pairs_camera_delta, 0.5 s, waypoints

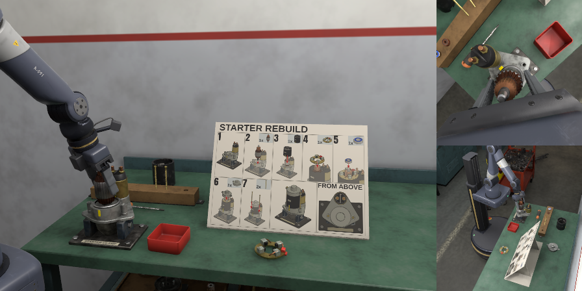R -289 102 959, 22 84 49, 75 17 -64, 64. Camera 495, -2 -96 -27

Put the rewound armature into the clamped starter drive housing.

position x=+1 y=-23 z=-6 rotation rx=-0.2 ry=+0.1 rz=+0.0 grip=+40
